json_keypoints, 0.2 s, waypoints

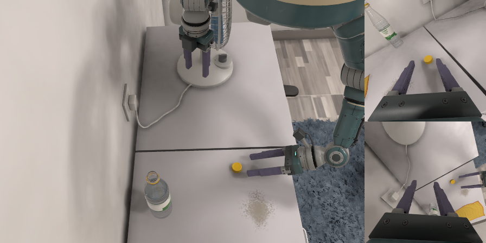R 300 88 1114, 0 0 -100, -80 60 0, 46. L 146 281 903, 90 -12 -42, -25 -93 -28, 58. Camera 303 762 1813, 5 -58 -82, -100 0 -6
{"right": {"points": [300.2, 87.6, 1234.0, 326.8, 68.2, 1114.0, 273.9, 107.7, 1114.0]}, "left": {"points": [38.3, 295.1, 953.7, 136.2, 244.9, 891.8, 156.0, 317.2, 913.7]}}

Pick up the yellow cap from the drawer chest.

{"right": {"points": [300.7, 90.3, 1230.9, 327.7, 71.1, 1110.9, 274.4, 110.0, 1110.9]}, "left": {"points": [34.3, 290.1, 941.7, 137.9, 237.3, 892.9, 148.6, 314.5, 894.2]}}
